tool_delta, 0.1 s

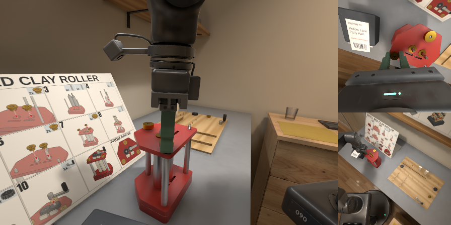R 1 122 246, -1 100 1, 0 -1 100, 25. Base. Camera 291, 1 28 96, 100 -4 0

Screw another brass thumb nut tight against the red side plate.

R500500500500499560476
